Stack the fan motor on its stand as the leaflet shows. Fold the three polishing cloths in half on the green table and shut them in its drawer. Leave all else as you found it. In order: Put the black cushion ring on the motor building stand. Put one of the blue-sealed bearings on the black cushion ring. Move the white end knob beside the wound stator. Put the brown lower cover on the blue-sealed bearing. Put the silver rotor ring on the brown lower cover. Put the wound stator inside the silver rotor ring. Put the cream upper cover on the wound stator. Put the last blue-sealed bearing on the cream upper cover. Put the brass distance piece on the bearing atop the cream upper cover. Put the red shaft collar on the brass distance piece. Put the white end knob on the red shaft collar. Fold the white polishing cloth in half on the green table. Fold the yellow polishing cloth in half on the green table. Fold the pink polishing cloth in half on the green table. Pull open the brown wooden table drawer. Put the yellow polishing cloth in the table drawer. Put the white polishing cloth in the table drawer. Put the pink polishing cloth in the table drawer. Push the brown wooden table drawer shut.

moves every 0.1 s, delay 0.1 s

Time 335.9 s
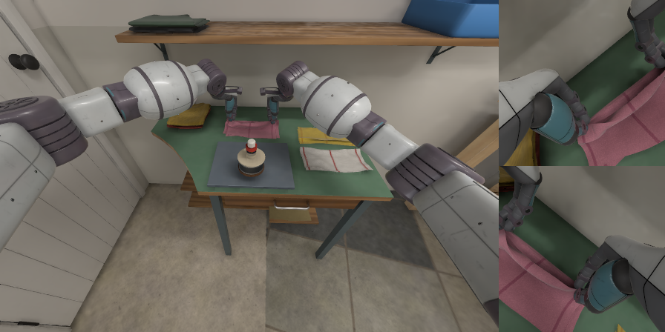C546 R524615436500600501488499599000t523550652i530569654m506572653e594578317 L477616439501600501480501402000t521445651i531434654m506432653e396554324 E502546

R501509507496500500500 L501509507496500501500
R500511507494500499500 L501510507495500501500
R500510507494500499500 L500509508494500502500
R499507505495500499500 L500507506495500502500
R501505504497500499500 L500504504497500501500
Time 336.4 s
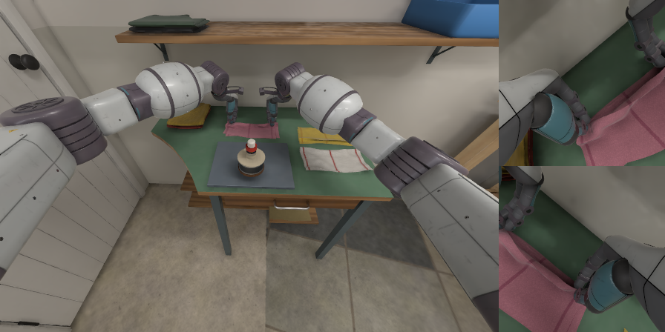C546 R524619439501600493488507599000t523550652i530569654m506572653e588576320 L477621442499600493480493402000t521445651i531434654m506432653e404556327 E502546

R500502502498500500500
L500501500499500500500
hold
hold
hold
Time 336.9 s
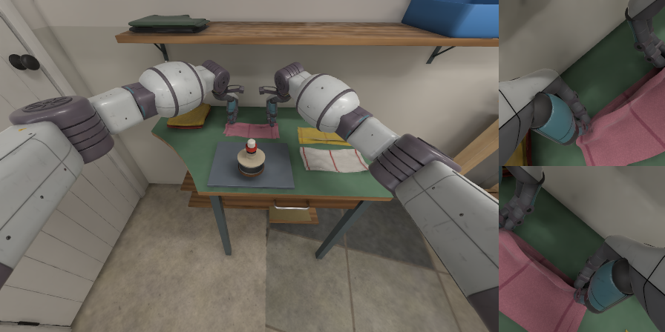C546 R524621440501599489488511599000t523550652i530569654m506572653e585575321 L477622443498599490480489403000t521445651i531434654m506432653e407556328 E502546

hold
R501500500
hold
R501501501
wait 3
R500499500501500500500t501517494i499489496 L500500501t503487495i499511496m501504499
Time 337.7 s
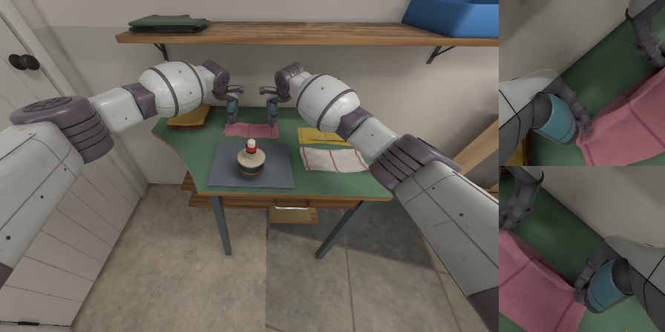C546 R525621441501599489488511599000t523550652i530569654m506572653e585575321 L477622443498599490480489403000t521445651i531434654m506432653e407556328 E502546

R500498501t500507497i499495498m500498500 L500499502501500500500t502496498i499505498m500501500e499495500
R501497502502501500500t499493500i500505500m500504501 L500497502502500500500t501509501i499494500m500495501e497496499
R501496502502500500500t499493501i500504501m500501501 L499496502503500500500t500509502i499495501m500498501e495499498
R500496501502500500500t499489502i500509501m500505501 L499497501503500499500t501512503i500492501m500495501e494501498
R499496500503500500500t499494502i500505501m500502501 L500497500502500499500t500506502i500496501e494499498
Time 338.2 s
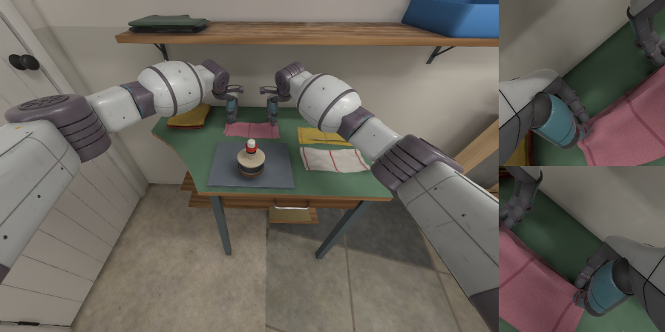C546 R525619441501600492488508599009t522544652i530573654m506574654e586575321 L477621444498600493480493402004t521453652i530430654m506429654e406555328 E502546

R499496500503500500500t500494500i500506500m500505500 L500497500502500499500t500506500i500494500m500494500
R500497500503500501500t500499500i500501500m500501500 L500496500503500500500t500501500i500499500m500499500
R500496500t500497500i500503500m500504500 L500495499503500500500t500503500i500497500m500497500
R500496498502500500500t500499500i500501500m500501500 L501496498502500499500i500499500m500499500
R500495498503500500500t500495500i500504500m500504500 L500496498502500499500t500505500i500495500m500495500
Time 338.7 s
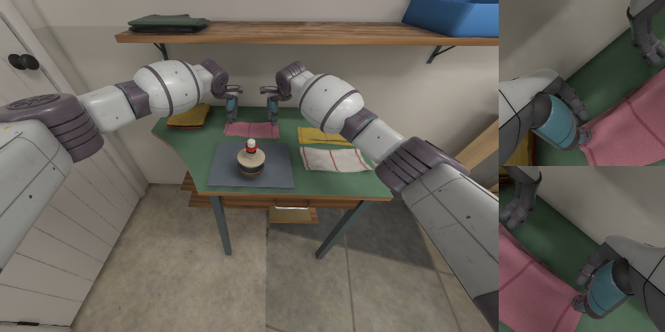C546 R525617441500600497489503599022t521537653i530579655m506579655e588576320 L477618444499600497480497402016t521460653i530424655m506423654e403554327 E502546

R501496498503500500500t500499500i500501500m500501500 L500495498503500500500t500501500i500499500m500499500
R500495498502500500500t500496500i500503500m500504500 L500495498503500500500t500504500i500497500m500497500
R500495497502500501500t500499500i500501500m500501500 L500495498502500499500t500501500i500499500m500499500
R500495497503500501500t500495500i500504500m500504500 L499496498502500499500t500505500i500495500m500496500
R500496498503500500500t500499500i500501500m500501500 L500495497502500499500t500501500i500499500m500499500
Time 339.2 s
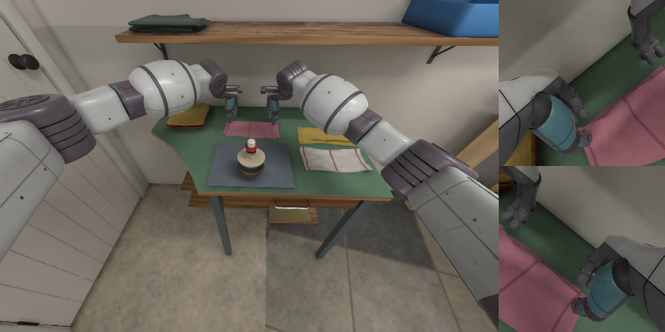C546 R525614440500600502489498599029t521533653i530583655m506583655e591576318 L477616443500600502480502402024t521464653i530420655m506420654e400554326 E502546

R500496498502500500500t500496500i500504500m500504500 L500495497502500500500t500504500i500496500m500496500
R500495498502500500500t501499500i500501500m500501500 L499495498503500500500t500501500i500499500m500499500
R500495498503500501500t501496500i500504500m500504500 L500496498503500499500t500504500i500496500m500496500
R499495498t500499500i500501500m500501500 L500496498502500499500t501501500i500499500m500499500
R500497498502500500500t500496500i500504500m500504500 L500496498502500500500t501504500i500496500m500496500
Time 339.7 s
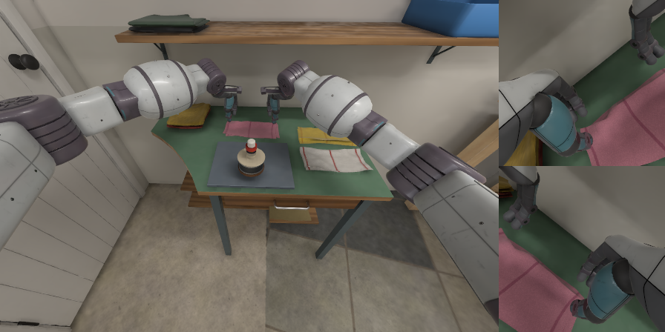C546 R525612439499600507489493599038t522529653i530587655m506587655e594577317 L477613442501600507480507402033t521468653i530415655m506415654e396554324 E502546

R500497499t500494500i500506500m500506500 L500497499t500507500i500494500m500494500
Rm500505500 Lt500508500i500492500m500492500
R501499500
L500500500
hold
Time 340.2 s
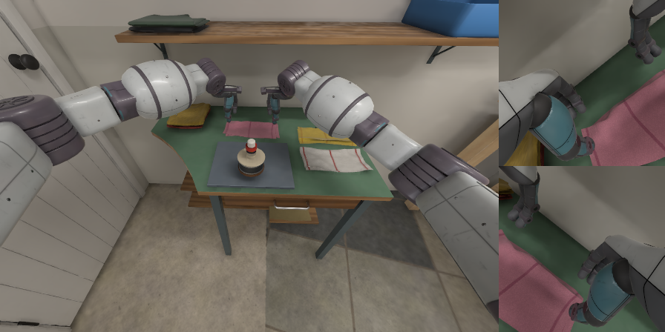C546 R525611439499600509489491599049t521523653i530593655m506593655e595578316 L477612442501600508480508402049t521476653i530407655m506407655e395554324 E502546

hold
B498497500
B495493500
B491488500
B488483500
B485478500
